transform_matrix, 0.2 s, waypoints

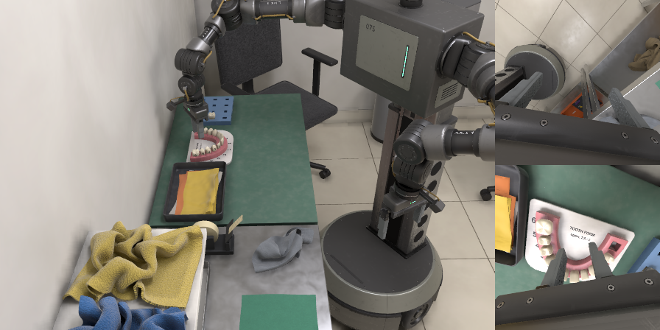R 538 -470 88, 0 -1 -100, -9 -100 1, 36. L 379 328 148, 0 -1 -100, 99 -14 0, 108. Base. Camera 1190 850 1096, -42 -65 -63, -82 58 -5
right matrix: 0.996 -0.090 -0.001 0.538 -0.090 -0.996 -0.005 -0.470 0.000 0.005 -1.000 0.088; gripper: 0.036
left matrix: 0.143 0.990 -0.004 0.379 0.990 -0.143 -0.007 0.328 -0.007 -0.003 -1.000 0.148; gripper: 0.108
base: 0.000 0.000 0.000

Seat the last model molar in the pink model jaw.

right matrix: 0.978 0.211 -0.003 0.476 0.211 -0.977 -0.005 -0.531 -0.004 0.004 -1.000 0.088
left matrix: 0.133 0.991 -0.004 0.378 0.991 -0.133 -0.006 0.329 -0.007 -0.004 -1.000 0.149
base: 0.000 0.000 0.001
